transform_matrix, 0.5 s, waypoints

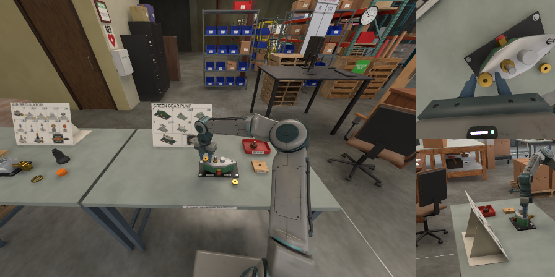R 561 228 88, 2 -2 -100, -36 -93 1, 41. Camera 11 159 649, 79 8 -60, 10 -99 0
matrix: 0.932 -0.362 0.020 0.561 -0.362 -0.932 -0.022 0.228 0.027 0.014 -1.000 0.088; gripper: 0.041

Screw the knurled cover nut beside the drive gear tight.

matrix: 0.999 -0.046 0.016 0.560 -0.046 -0.999 -0.023 0.229 0.017 0.022 -1.000 0.089; gripper: 0.025
